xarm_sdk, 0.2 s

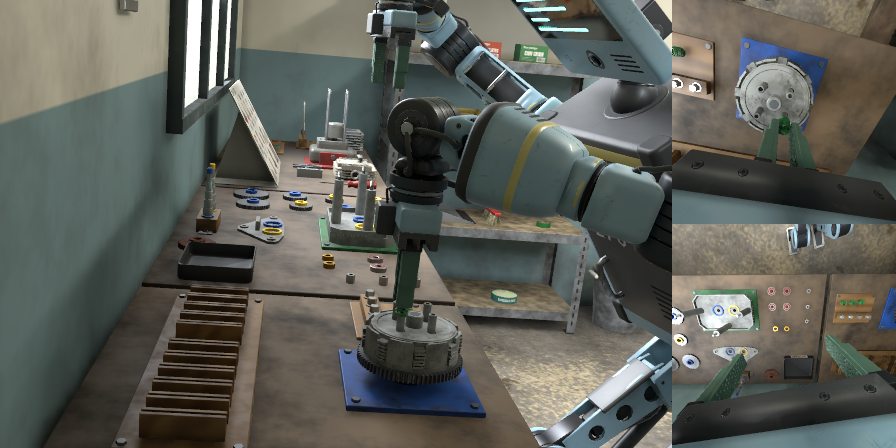R 458 -295 362, 0 0 -100, 0 100 0, 110. L 593 215 130, 1 -1 -100, 22 97 -1, 15. Base. Camera 946 1064 434, -28 -93 -24, -96 27 8
right.set_servo_cartesian([457.9, -295.2, 362.0, 180.0, 0.0, 180.0])
right.set_gripper_position(850)
left.set_servo_cartesian([592.8, 215.2, 129.6, -179.4, 0.9, 167.1])
left.set_gripper_position(117)
base.move(0.0, 0.0, 0.0)

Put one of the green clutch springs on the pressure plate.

left.set_servo_cartesian([592.8, 215.2, 127.6, -179.4, 0.9, 167.1])
left.set_gripper_position(0)
